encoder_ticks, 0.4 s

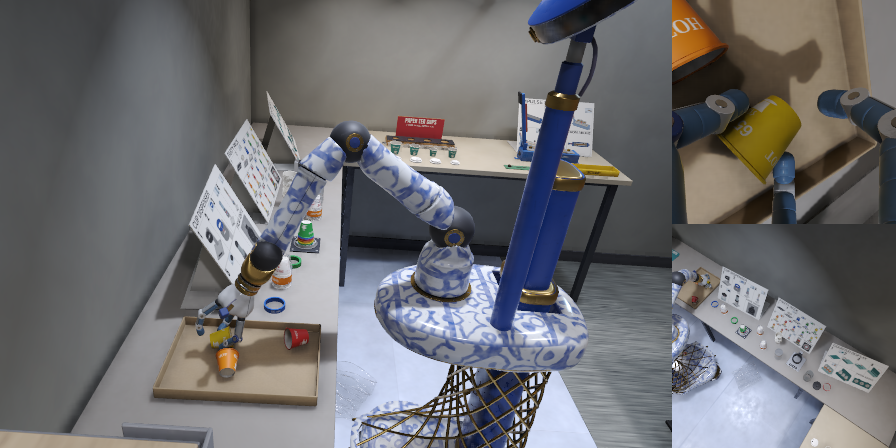R joints 3 47 22 105 90 -12 -41, 625 149 42, 48 14 -87, 66 -71 25, 56, tips 0 -36 147, 31 18 147, -32 18 147. Torso joints 545. Base. Camera 359 1110 877, -1 -89 -46, -100 -3 7
2081,2584,2302,3238,3073,1909,1579,56,0,-36,147,31,18,147,-32,18,147,545,0,0,2048

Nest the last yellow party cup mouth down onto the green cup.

2170,2701,2494,3037,3479,1603,1092,57,0,-36,146,32,18,147,-31,18,147,544,0,0,2048
